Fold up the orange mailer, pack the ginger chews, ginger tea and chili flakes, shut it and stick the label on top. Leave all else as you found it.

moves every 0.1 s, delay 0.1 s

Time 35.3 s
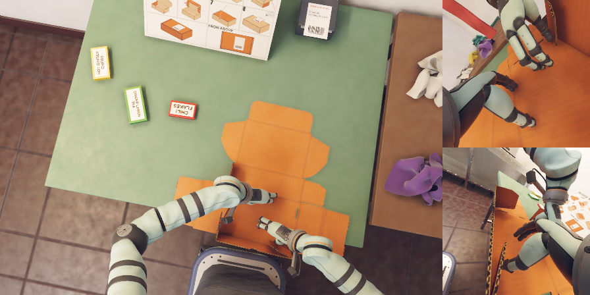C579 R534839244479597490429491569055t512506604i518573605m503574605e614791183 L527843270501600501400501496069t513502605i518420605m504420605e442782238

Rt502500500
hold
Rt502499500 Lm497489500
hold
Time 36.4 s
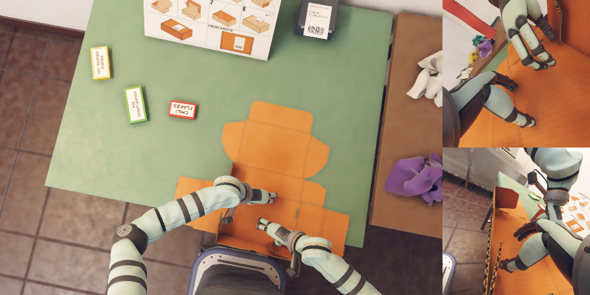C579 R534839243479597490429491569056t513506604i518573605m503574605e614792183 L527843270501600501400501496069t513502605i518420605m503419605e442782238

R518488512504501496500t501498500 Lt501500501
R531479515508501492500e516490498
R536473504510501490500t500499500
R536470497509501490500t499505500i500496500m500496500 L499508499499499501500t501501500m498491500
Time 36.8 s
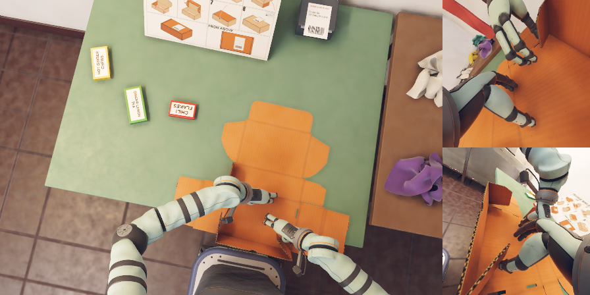C579 R541834248485599497429491570057t514504604i518573605m503574605e617789183 L527843270501600501400501496070t513502605i518420605m503418605e442782238

R536471505505501494500t499506500i500494500m500495500 L501500494499494501500t500497500i500503500m500499500
R535477516502499499500m500495500 L504493490499489501500t501492501i500507501m501503500
R532487519503493504500t500505500i500495500m500495500 L506493488500485501500t501485501i500510501m502509500
R530496519505489508500t500505500m500499500 L505495486500482501500t500503499i500496500m501502500
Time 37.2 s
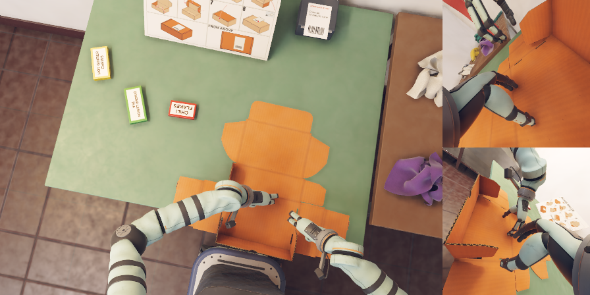C579 R558823251493600507428490569048t513509604i518568605m503569605e629780180 L528842268500600500401500487066t513499605i518423606m503417605e440783237

R529503518506488510500t500499500i500499500e511483503 L506497485500482500500i500493499
R529509519506489510500t500502500i500498500m500499500e501496503 L506498485501482500500
R527512521506489510500t501512498i500492499m500495499e492508506 L506499486501482500500
R524515522507488510500t500502500i500500501m500498500 L506499486500482500500
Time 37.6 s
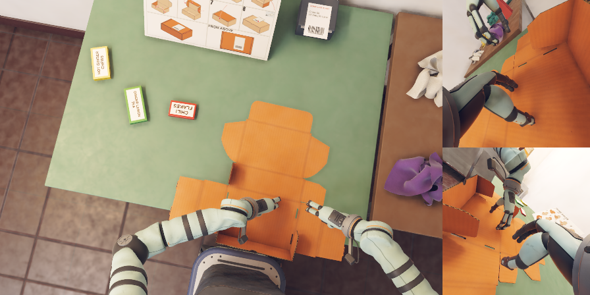C579 R570824260478597511420475555043t513511604i518566605m503568605e634772182 L531841263500600500408500461068t513500605i518420605m504420605e441789229

R518520521507488510500i500502500 L506499486500482500500
R513524520507488509500 L506500486500482500500
R510527519507488509500 L506499486501482500500
R506524516506490508500 L505499486501482500500
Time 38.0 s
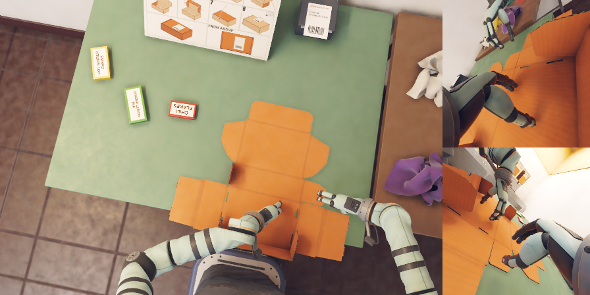C579 R579833270461591515417458537039t513514604i518565605m503566605e624781189 L534841257500600499422500437070t513502605i518419605m504419605e446797218

R501513508503494504500 L506499485500482500500e517511474
L505501487500484500500
L502508492501491500500
L500513497
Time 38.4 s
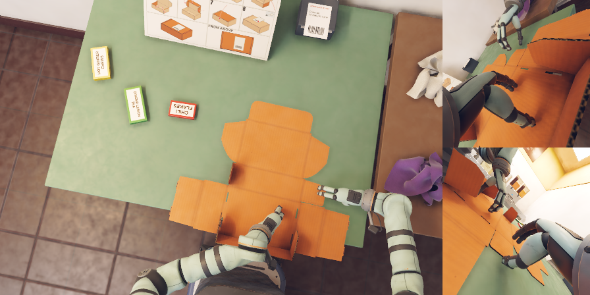C579 R580839275451586515418449526040t513514604i518565605m503566605e615783199 L537842251500600499442500419070t513502605i518419605m504419605e454802207

L499508499
R499500500 L498508499
hold
hold
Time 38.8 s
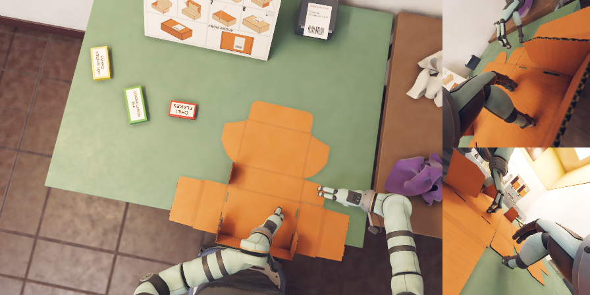C579 R580839274452586515417450526040t513514604i518565605m503566605e615783199 L537843251500600501444501417070t512502604i518419605m503420604e454803205

hold
Lm501498502
hold
R499498499
hold
Lm501497502
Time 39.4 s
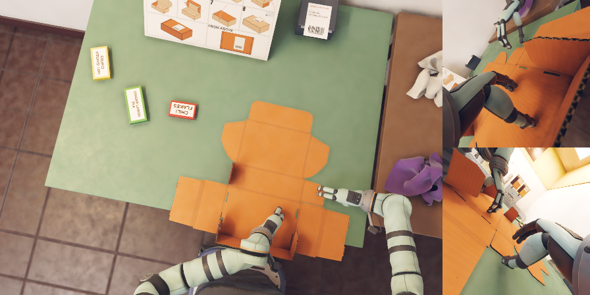C579 R580839274452587515417450526040t513514604i518565605m503566605e615783199 L537843251501600501444501417070t513503604i518419605m503420605e454803205

Lt500499501
hold
L498508498503501500500
R500499501 L498507498508501499500
L498507497512501498500m501496501
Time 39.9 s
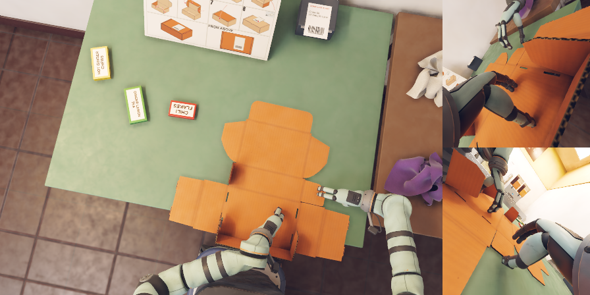C579 R580839274452587515417450526040t513514604i518565605m503566605e615783199 L538843251501600505444505417070t513502605i518419605m504421606e454803205

L497507497514501498500
L497508497510501498500t500498499m500496500
hold
R495499502 Lt501498499
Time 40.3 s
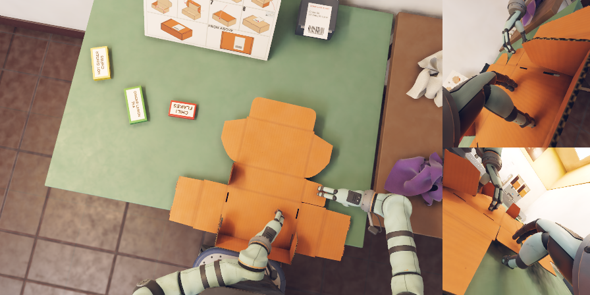C579 R580839274452587515417450526040t513514604i518565605m503566605e615783199 L537843250503598520444518419071t512502605i518419605m503419606e452804202

R488499504
R484499506
R484499506
R489498504 L499508503497500501500t502499501m500499500
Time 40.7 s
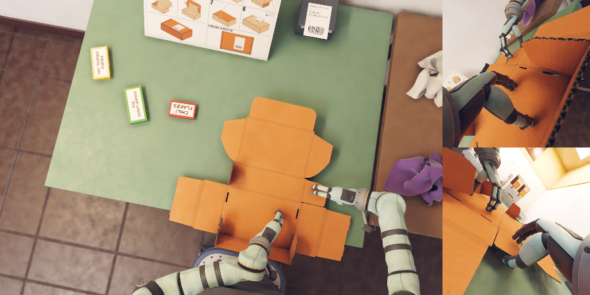C579 R575839276452587515417450526040t513513604i518565605m503566605e613784200 L537843250503598520444518419071t512502604i518419605m503418606e451804201

R495495503 L499509504491500502500
R496494503500498499500 L499509504488500502500m501500500e504498511
R494494504499495497500 L498509503488501502500
R489489504497496492500 L498509501491501501500
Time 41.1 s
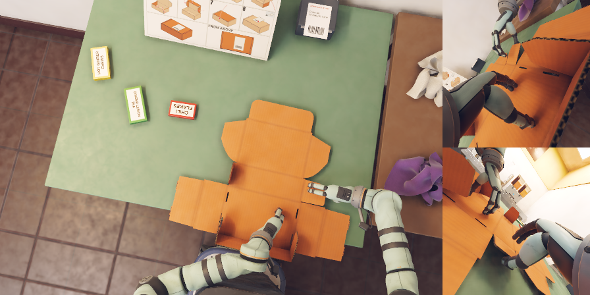C579 R572838277453587514416451524041t513512604i518565605m503566605e613784201 L538843251501600506444505417071t512502604i518419605m503418605e454803204

R483481505496498487500t500502500 L498508500
R476480505496499485500 Lm500500501
R471485506496500484500e506481516
R468492507496500484500t500503500 Lt502497501
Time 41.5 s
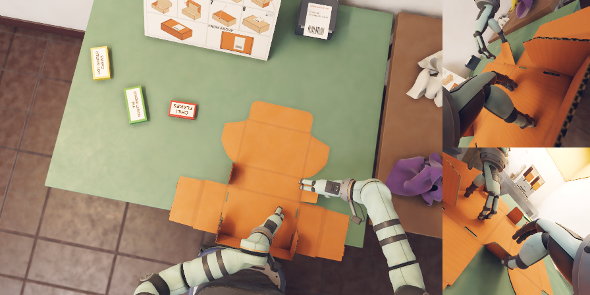C579 R564832279471595508408470524041t513512604i518565605m503566605e616779204 L538843251501600501444501417071t512503604i518419605m504419604e454803206

R467498508495500484500 Lm500500502
R467506508496500485500
R468514507496500486500
R475517506497500491500 Lm500500502
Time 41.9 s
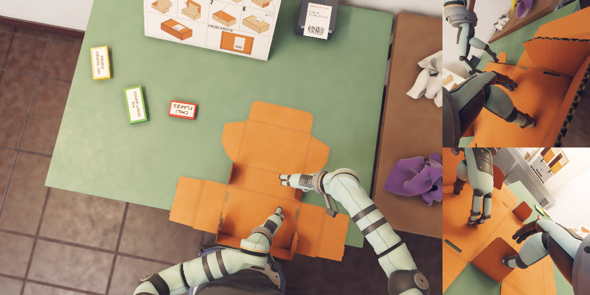C579 R551833282494600502403494525040t513513605i518565605m503566605e611773215 L538843251501600501443501418071t513503605i518419605m504419605e454803206

R482518504 L498508499499500501500
R490512502 Lt502497500
R497505500
R500500500 Lm499501501
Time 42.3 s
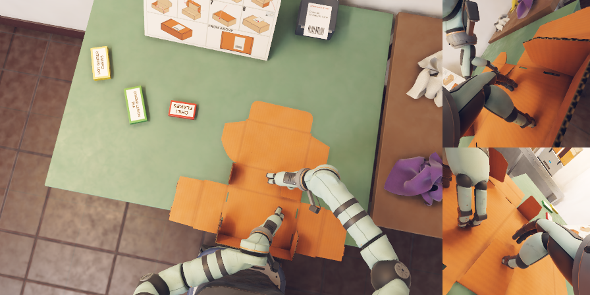C579 R544840283500600499403500525040t513514605i518565605m503566605e602774220 L538843251501600501444501417071t513502605i518419605m504419605e454803205

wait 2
Lm499501502
Rt500501500 Lt502496501m499502502
Rt500499500
hold
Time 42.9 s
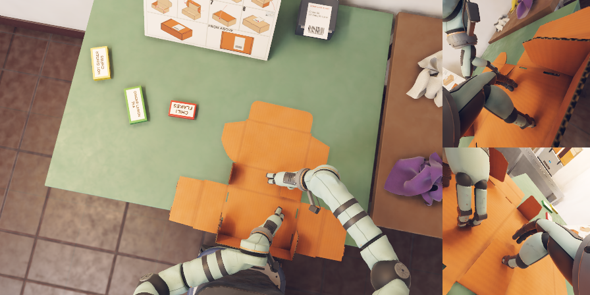C579 R544840283500600500403500525039t513514605i518565605m503566605e602774220 L538843251501600501443502418071t513502604i518419605m504419605e454803205

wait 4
Rt500501500i500499500m500499500
R507491498500499500500t500503500i500498500
R518480496500497500500t501510499i500494500m500497500 Lt503495501m499503502
R524479494500497500500t501519496i500488498m500494499 L498508499
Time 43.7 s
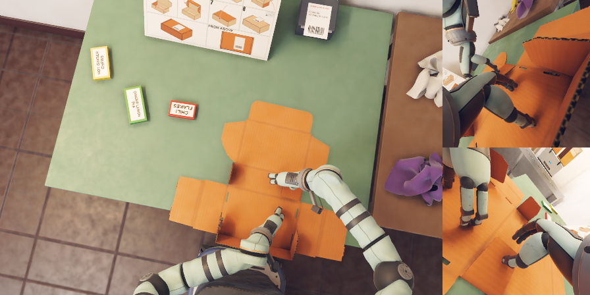C579 R547837282500600500403500524037t513515604i518564605m503565605e603773220 L538843251501600501443502418071t513502604i518419605m504419605e454803205

R526484494t501521494i500487497m500492498
R525490494t501518494i499488497m500491498
R521495495t501511497i499491498m500493499
R516498496t501508497i500493498m500494499
